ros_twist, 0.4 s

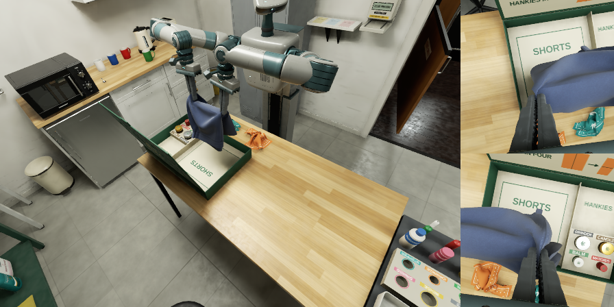R 547 -102 386, 14 10 -98, 5 -99 -9, 5. L 546 102 386, 14 -10 -99, -5 -99 10, 3. Base. Camera 1089 702 978, -45 -50 -74, -65 75 -11

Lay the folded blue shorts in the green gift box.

right_twist: {linear: {x: 0.050, y: -0.004, z: -0.024}, angular: {x: 0.29, y: -0.36, z: 0.12}}
right_gripper: {position: 0.003}
left_twist: {linear: {x: 0.050, y: 0.004, z: -0.023}, angular: {x: -0.29, y: -0.37, z: -0.13}}
left_gripper: {position: 0.005}
cmd_vel: {linear: {x: 0.000, y: 0.000}, angular: {z: 0.000}}
